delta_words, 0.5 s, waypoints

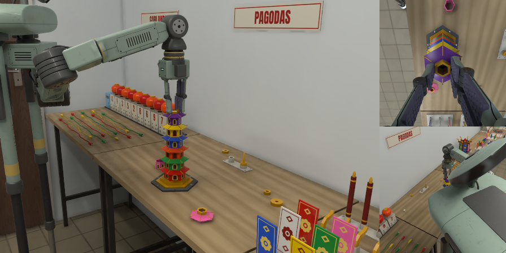R -47 243 1102, 0 100 0, 83 0 56, 26. Base. Camera 507, 0 27 96, 100 -1 0

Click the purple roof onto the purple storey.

R right 2 down 20 near 1 tipaway 0 close 26
